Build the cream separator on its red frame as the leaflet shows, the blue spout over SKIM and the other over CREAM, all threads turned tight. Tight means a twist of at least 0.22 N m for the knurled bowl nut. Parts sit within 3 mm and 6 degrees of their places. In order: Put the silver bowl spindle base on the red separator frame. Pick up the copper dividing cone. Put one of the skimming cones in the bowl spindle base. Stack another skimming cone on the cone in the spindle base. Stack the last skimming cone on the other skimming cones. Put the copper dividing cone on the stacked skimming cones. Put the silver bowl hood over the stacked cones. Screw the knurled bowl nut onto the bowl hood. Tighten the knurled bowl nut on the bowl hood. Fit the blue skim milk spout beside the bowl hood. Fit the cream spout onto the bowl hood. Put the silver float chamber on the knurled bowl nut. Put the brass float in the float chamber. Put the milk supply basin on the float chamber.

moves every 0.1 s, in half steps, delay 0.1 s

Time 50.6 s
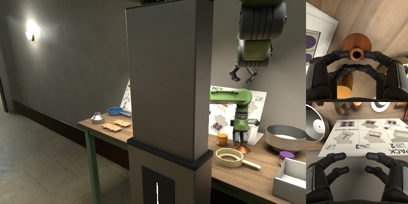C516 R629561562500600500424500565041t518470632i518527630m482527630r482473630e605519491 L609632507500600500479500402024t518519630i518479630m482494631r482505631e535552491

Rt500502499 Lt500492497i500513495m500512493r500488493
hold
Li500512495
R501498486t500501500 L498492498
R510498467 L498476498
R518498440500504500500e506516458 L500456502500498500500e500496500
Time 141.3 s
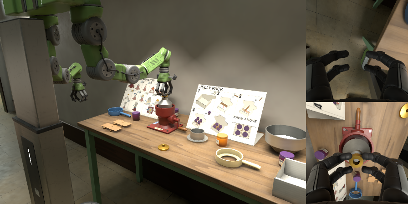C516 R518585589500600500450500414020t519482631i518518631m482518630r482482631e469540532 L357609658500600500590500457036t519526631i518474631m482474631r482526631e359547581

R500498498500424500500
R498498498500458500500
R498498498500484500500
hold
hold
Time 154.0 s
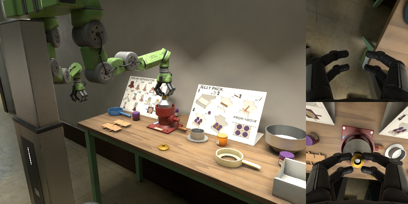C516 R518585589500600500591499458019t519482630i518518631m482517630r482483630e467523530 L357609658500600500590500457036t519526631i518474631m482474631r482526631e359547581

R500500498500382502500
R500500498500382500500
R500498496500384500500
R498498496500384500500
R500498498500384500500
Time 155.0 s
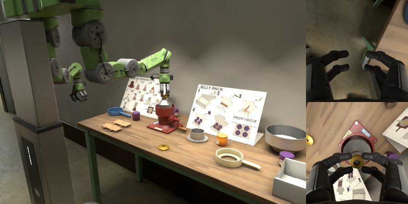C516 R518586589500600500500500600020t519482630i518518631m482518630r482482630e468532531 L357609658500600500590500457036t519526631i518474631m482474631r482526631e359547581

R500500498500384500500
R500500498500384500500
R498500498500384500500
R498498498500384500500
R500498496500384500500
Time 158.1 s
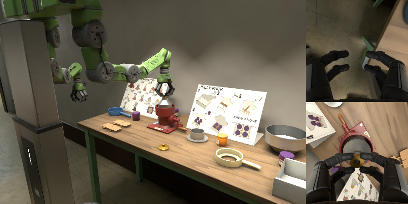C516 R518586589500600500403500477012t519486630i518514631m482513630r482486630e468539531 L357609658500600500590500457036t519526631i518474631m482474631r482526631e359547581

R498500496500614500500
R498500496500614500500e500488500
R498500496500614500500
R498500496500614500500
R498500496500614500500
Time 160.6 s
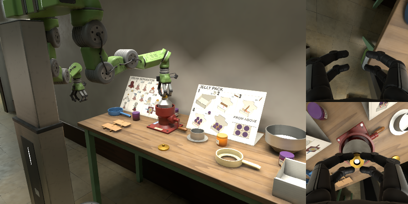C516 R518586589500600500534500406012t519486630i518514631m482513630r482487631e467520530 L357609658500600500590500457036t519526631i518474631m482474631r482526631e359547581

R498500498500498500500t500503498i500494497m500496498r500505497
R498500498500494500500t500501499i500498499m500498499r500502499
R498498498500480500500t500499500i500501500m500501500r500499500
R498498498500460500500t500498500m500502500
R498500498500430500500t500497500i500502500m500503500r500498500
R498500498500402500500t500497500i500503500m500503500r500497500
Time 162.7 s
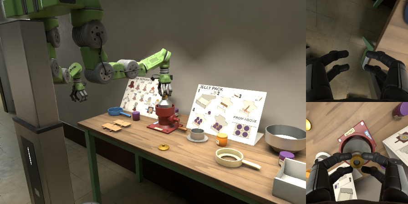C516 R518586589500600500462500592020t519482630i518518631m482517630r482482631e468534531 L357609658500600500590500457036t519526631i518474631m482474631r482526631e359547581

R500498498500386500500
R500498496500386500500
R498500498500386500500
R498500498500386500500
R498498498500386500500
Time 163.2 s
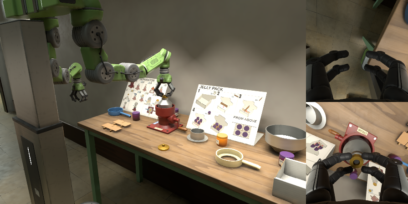C516 R518586589500600500401500514020t519482630i518518631m482517630r482482631e468538531 L357609658500600500590500457036t519526631i518474631m482474631r482526631e359547581

R500498498500386500500
R500498498500388500500
R498500496500404500500
R498498496500426500500
R500498498500458500500
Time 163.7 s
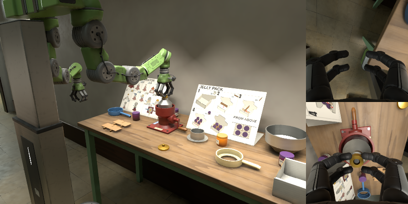C516 R518586589500600500429500430020t519482630i518518631m482517630r482482631e469542532 L357609658500600500590500457036t519526631i518474631m482474631r482526631e359547581

Re507536509
R498500498500498500500
hold
Rt500503501i500497500m500498501r500503500
R500498498500502500500t500501500i500498499m500499500r500502499
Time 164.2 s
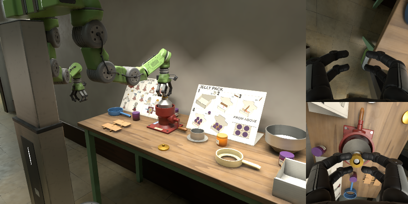C516 R518586589500600500450500414019t519482630i518518631m482517630r482482631e469542532 L357609658500600500590500457036t519526631i518474631m482474631r482526631e359547581

R500498496500506500500t499503499i500494498m500495498r500505498
R498500496500510500500t499504497i500493496m500493496r500507496
R498500498500514500500t500503498i500496498m500497498r500503498
R498498498500530500500r500502499
R498498498502550500500t500504498i500496498m500498499r500503499
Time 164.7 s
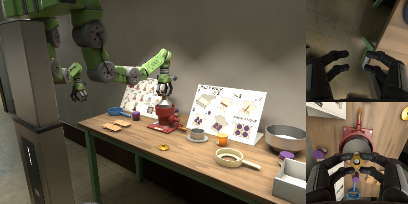C516 R518586589500600499442500418015t518484630i518515630m482513629r482486629e469542532 L357609658500600500590500457036t519526631i518474631m482474631r482526631e359547581

R498498498502578500500i500494497m500497499r500504498
R498498498500600500500
R498498498500612500500t500504498m500496498r500505498
R498498498500614500500i500493496m500495497r500506497
R498498496500614500500t500505497i500492495m500494497r500507496
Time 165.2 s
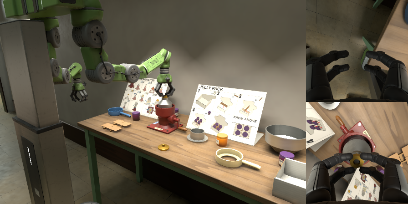C516 R518586589500600500401500486014t518484630i518515630m482513629r482486629e468538531 L357609658500600500590500457036t519526631i518474631m482474631r482526631e359547581

R498498496500616500500i500491495
R498498496500616500500
R498498496500614500500e500486502
R498498498500614500500
R498498498500612500500
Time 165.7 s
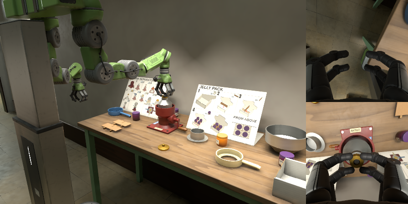C516 R518586589500600500438500578014t518484630i518514630m482513628r482486629e468534531 L357609658500600500590500457036t519526631i518474631m482474631r482526631e359547581

R498498496500596500500
R496498496500576500500
R496498498500556500500
R498498498500542500500
R498498498500534500500
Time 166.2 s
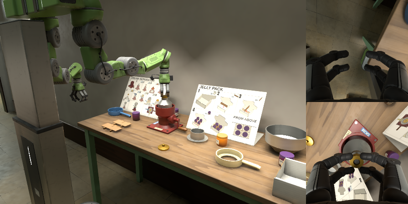C516 R518586589500600500506500600014t518484630i518514630m482513628r482486629e467530530 L357609658500600500590500457036t519526631i518474631m482474631r482526631e359547581

R498498498500532500500
R498498498502532500500
R498498498502532500500
R498498496500532500500
R496498498500534500500
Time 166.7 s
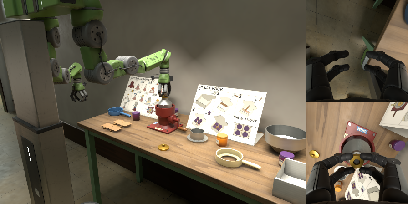C516 R518586589500600500535500594014t518484630i518514630m482513628r482486629e467528530 L357609658500600500590500457036t519526631i518474631m482474631r482526631e359547581

R496498498500534500500
R496498498500532500500
R496498498500524500500
R496498498500518500500
R498498498500496500500
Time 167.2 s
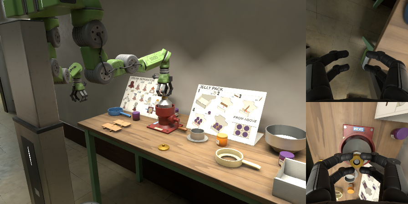C516 R518586589500600500557500582014t518484630i518514630m482513628r482486629e467527530 L357609658500600500590500457036t519526631i518474631m482474631r482526631e359547581

hold
hold
hold
hold
R498498498500510500500t500503498i500494497m500497499r500504498e502504502
R498498498500518500500
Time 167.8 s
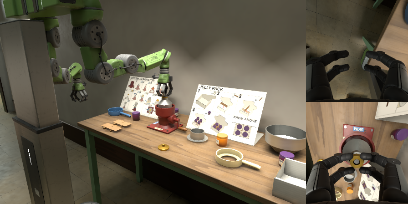C516 R518586589500600500555500584014t519484630i518515630m482513628r482486629e467527530 L357609658500600500590500457036t519526631i518474631m482474631r482526631e359547581

R498498498500514500500
Rt500504498m500496498r500505498e500508500
Ri500492496m500495498r500506497
Rt500505497i500491495m500494497r500507496
hold
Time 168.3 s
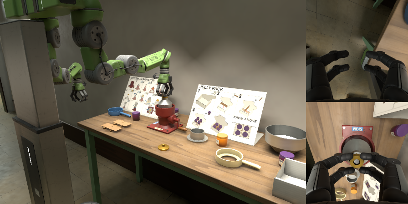C516 R518586589500600500561500579014t519485630i518515630m482513629r482486629e467527530 L357609658500600500590500457036t519526631i518474631m482474631r482526631e359547581

hold
R498498498500512500500
R496498498500520500500
R496498498500516500500
hold
hold
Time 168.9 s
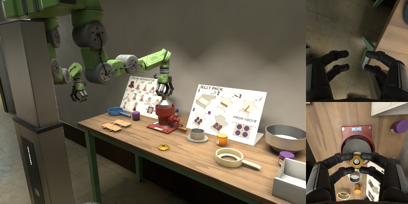C516 R518586589500600500568500574013t519485630i518514630m482513629r482486629e467527530 L357609658500600500590500457036t519526631i518474631m482474631r482526631e359547581

hold
hold
R498498498500510500500
R498498498500514500500
R496498498500512500500
hold
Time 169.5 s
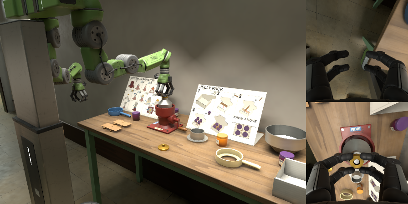C516 R518586589500600500571500571013t519485630i518514630m482513629r482486629e468527530 L357609658500600500590500457036t519526631i518474631m482474631r482526631e359547581

hold
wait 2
R496498498500512498500
R496498498500522498500
R496498498500518500500
hold
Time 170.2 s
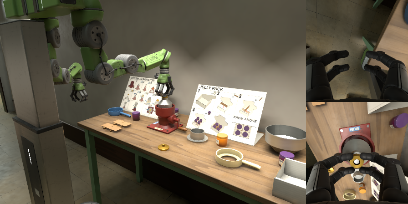C516 R518586589500600500576500565013t519485630i518515630m482513629r482487629e467526530 L357609658500600500590500457036t519526631i518474631m482474631r482526631e359547581

hold
hold
hold
R496498498500510500500
R496498498500516500500
Re500512500
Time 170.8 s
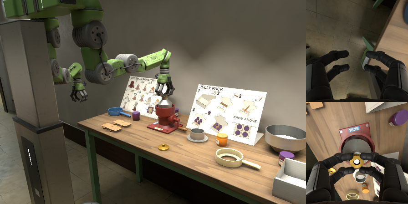C516 R518586589500600500579500561013t519485630i518515630m482513629r482487629e467526530 L357609658500600500590500457036t519526631i518474631m482474631r482526631e359547581

R496498498500508500500
hold
hold
hold
R498498498500500500500
hold
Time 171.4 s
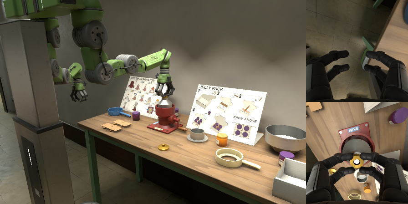C516 R518586589500600500581500559013t519485630i518514630m482513629r482487629e467527530 L357609658500600500590500457036t519526631i518474631m482474631r482526631e359547581

hold
hold
R498498498500500500500
hold
hold
hold
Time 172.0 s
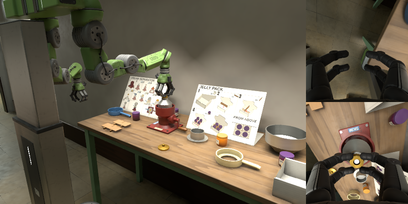C516 R518586589500600500580500560013t519485630i518515630m482513629r482486629e468527530 L357609658500600500590500457036t519526631i518474631m482474631r482526631e359547581

R498498498500504500500t500503499i500492497m500495498r500506498 Lt500503500i500497500m500497500r500503500
R496498498500506498500t500491510i500506509m500508511r500493510 Lt500508502i500491503m500491503r500509503
Rt500464519i500537519m500539520r500462520 Lt500510507i500486510m500486510r500514510
R496498498t500445515i500555515m500557516r500444516 L502500498t500516515i500488514m500487514r500513514
R500476496t499458506i500545506m500545506 L518502500500504500500t500515512i500485511m500484511r500516511
R503456490500496500500t499475498i500527498m500527498r500473498 L540504502500510500500t500516507i500483506m500483506r500517506
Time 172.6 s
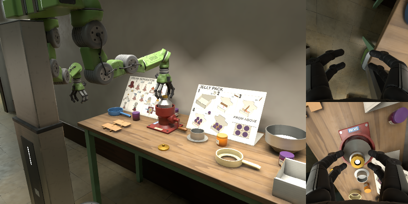C516 R518586589501600500581500558080t519451649i518547649m482547649r482453649e467527530 L357609658500600500590500457062t519538640i518460641m482460641r482540641e359547581

R512446465500478500500i500512498r500489498 L566506507500522500500t500516502i500481502m500482502r500518502
R521448434500458502500t500496499 L586508509500534500500t500519500i500481500m500482500r500518500
R528464406500440502500 L600508508502552500500t500518500i500482500m500482500r500518500
R531486393500430502500 L608510507502564498500m500487500
R532510391500434500500 L610512507500570498500t500507500i500494500
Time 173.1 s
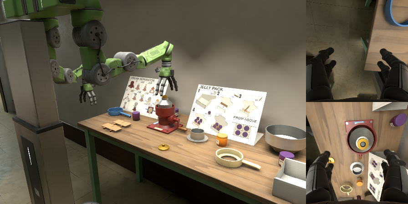C516 R522574577500600500563500578126t518426647i518574647m482574647r482427647e467524524 L375611661499600499577500436120t519568647i518432647m482432647r482568647e364548584

R529526400500446500500 L610512509500572498500t500503499
R522534422498464500500 L609512511500572498500
R516532447498482500500 L611512512500568498500
R507524469498494500500 L603512511500556498500
R502512482 L592510510502542498500
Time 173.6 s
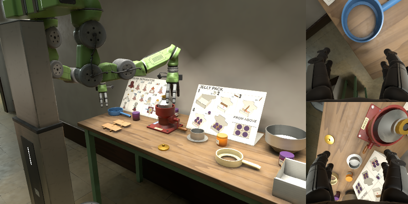C516 R529579556500600501527499596126t518426647i518574647m482574647r482427647e465531513 L402614663499600499528500404126t519574646i518426647m482426647r482574647e375548593

R499504490 L572506507502524498500
Re508518505 L552502503500510498500
R498498498 L530502501500502498500
L516500500
hold
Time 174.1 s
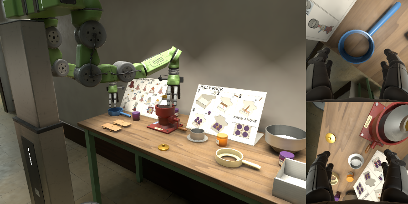C516 R529582553500600500525500597126t518426647i518574647m482574647r482427647e465534512 L422617666499600499502499400126t519574646i518426647m482426647r482574647e384545599

L500498500
hold
hold
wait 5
L496514500e503492506
L498532500
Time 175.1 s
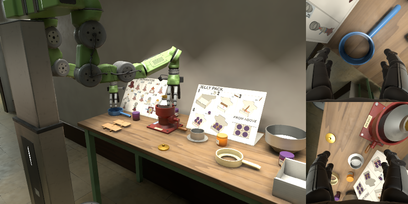C516 R530582553500600500526500597126t518426647i518574647m482574647r482427647e465533512 L423617666500600500502500400126t519574646i518426647m482426647r482574647e384545599

L498550500
L498556498
L498546498
L498532498
L498520498
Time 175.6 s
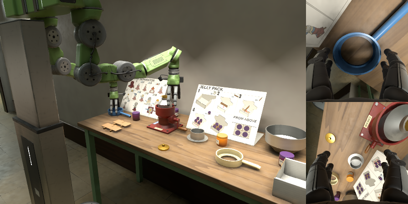C516 R530582553500600500526500597126t518426647i518574647m482574647r482427647e465533512 L423629666500600500502500400126t519574646i518426647m482426647r482574647e385546601

L498512498
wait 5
Lt500494500i500505500m500505500r500495500
hold
Lt500495501i500505500m500504500
Lt500496500i500504499m500504499r500496499
Li500504500m500504500
Li500505500m500504500r500496500
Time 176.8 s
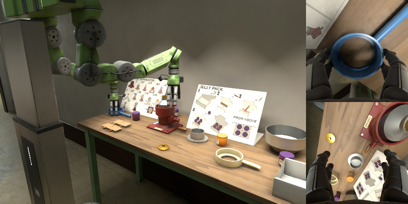C516 R530582553500600500526500597126t518426647i518574647m482574647r482427647e465533512 L423632666500600500502500400116t519566647i518434647m482433647r482566647e386547602

Lt500498500i500505500m500505500r500495500
Lt500497500i500505500r500495500
Lt500496500i500499500m500505500r500499500
Lt500498501i500507502m500506501r500493502
Lt500491502i500519503m500516503r500483503
Lt500484502i500529502m500526502r500472502
R503502492500494500500 L498490498t500482502i500529501m500527502r500471502
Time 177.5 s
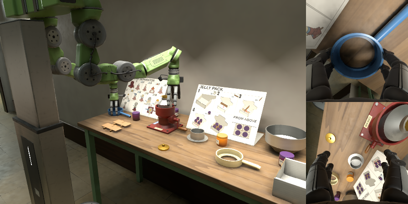C516 R530582553500600500526500597126t518426647i518574647m482574647r482427647e465533512 L423632666500600500502500400110t519564647i518438647m482439647r482563647e386547602

R508506479500486500500 L498474498
R513510467500478500500 L495450491500502500500r500471502
R516514463500472500500 L488430477500504500500
R518514462500468500500 L486420456500508500500
R518512462500468500500 L491420437500510500500
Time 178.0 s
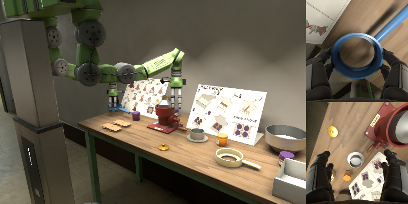C516 R533585547500600500508500600126t518426647i518574647m482574647r482427647e466535510 L422621663500600500500500400109t519563647i518438647m482439647r482563647e383546598

R516512463500472500500 L496426421498514500500
R516514465500478500500 L499432413498514500500
R513510473500484498500 L501436414498514500500
R508506483500490498500 L503440414498512502500
R503502492 L504448424498510502500
